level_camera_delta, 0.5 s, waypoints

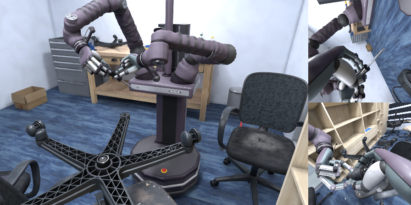R -206 240 887, 74 67 5, 3 4 -100, 42, tips 15 13 139, 24 70 140, 6 71 141, -9 33 69, -22 32 62. L -171 266 894, -88 47 1, -1 0 -100, 15, tips 16 -25 139, 23 -54 140, 5 -56 140, -9 -36 58, -23 -36 52. Camera 1370, 0 41 91, 100 0 0

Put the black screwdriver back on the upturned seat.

R501500500500500500499t500500500i500501500m500500500r501499503l500500499 L500500500500500500486t500468488i497517492m500516492r500500500l500501500
